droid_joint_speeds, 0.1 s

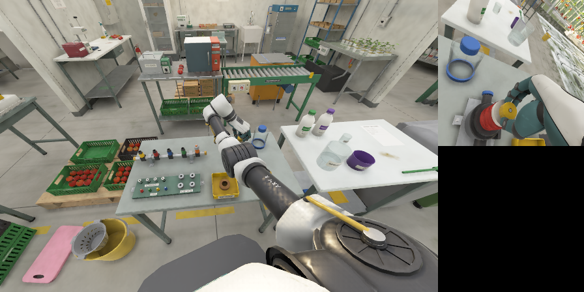R joints 58 3 34 -32 -112 117, 561 -359 148, 0 -1 -100, -60 -80 1, 24, tips 15 27 124, 23 65 125, 6 66 126, -10 43 56, -22 42 51. Torso joints 462. Base. Head -22 46. Camera 69 -35 685, 64 -26 -72, -38 -93 0

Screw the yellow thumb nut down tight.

[-0.07, 0.00, 0.15, 0.00, -0.02, -0.06, 0.90, -0.019, -0.026, 0.012, 0.006, 0.013, 0.001, 0.003, 0.013, 0.001, 0.000, 0.000, 0.000, 0.000, 0.000, 0.000, 0.000, 0.000, 0.000, 0.00, 0.00, 0.00]
